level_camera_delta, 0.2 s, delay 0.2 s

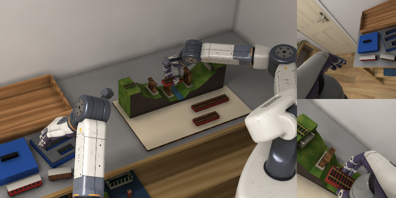R 127 1221 1583, 0 100 0, -47 0 88, 30, tips 15 25 124, 24 70 125, 7 70 125, -10 43 56, -22 41 51. L -204 1004 981, 0 100 0, 88 0 -47, 96, tips 15 12 123, 21 -106 124, 4 -106 125, -13 -107 122, -28 -104 102. Base. Camera 1373, 2 64 77, 100 -3 0

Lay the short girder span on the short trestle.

R402485507500500500485t502526492i498486496m499486495r500500500l500500500 L500500500500500500500 B500500500
